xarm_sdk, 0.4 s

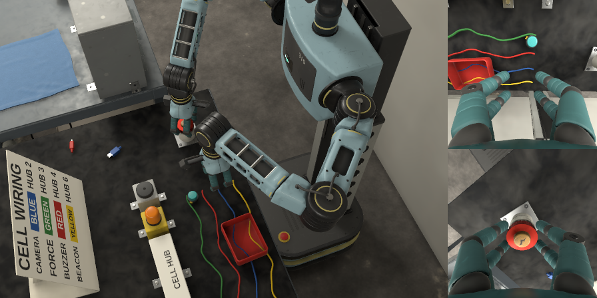R 445 -37 992, 0 0 -100, 53 85 0, 41, tips 19 -29 131, 19 29 131, -19 29 131, -19 -29 131. L 426 193 1053, 0 0 -100, 0 -100 0, 40, tips 19 28 131, 19 -28 131, -19 -28 131, -19 28 131. Base. Camera 621 884 2344, -16 -50 -85, -94 33 -2
right.set_servo_cartesian([445.2, -36.7, 991.9, 179.7, 0.0, 148.3])
right.set_gripper_position(315)
right.move_thumb(18.7, -28.9, 130.7)
right.move_index(18.6, 28.7, 130.9)
right.move_middle(-18.6, 28.5, 130.7)
right.move_ring(-18.6, -28.6, 131.0)
left.set_servo_cartesian([425.8, 193.2, 1053.4, -180.0, 0.1, 0.0])
left.set_gripper_position(304)
left.move_thumb(18.6, 28.1, 131.1)
left.move_index(18.6, -28.1, 131.4)
left.move_middle(-18.6, -28.1, 131.4)
left.move_ring(-18.6, 28.1, 131.3)
base.move(0.0, 0.0, 0.0)

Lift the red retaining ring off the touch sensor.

right.set_servo_cartesian([445.0, -36.5, 992.0, 179.8, 0.0, 148.4])
right.set_gripper_position(126)
right.move_thumb(18.7, -19.0, 129.2)
right.move_index(18.6, 14.3, 128.0)
right.move_middle(-18.6, 14.5, 127.9)
right.move_ring(-18.6, -14.2, 128.2)
left.set_servo_cartesian([425.7, 193.5, 1053.4, -180.0, 0.1, 0.0])
left.set_gripper_position(305)
left.move_thumb(18.6, 27.7, 131.2)
left.move_index(18.6, -28.0, 131.5)
left.move_middle(-18.6, -28.0, 131.5)
left.move_ring(-18.6, 28.0, 131.4)
base.move(-0.1, 0.2, 0.0)
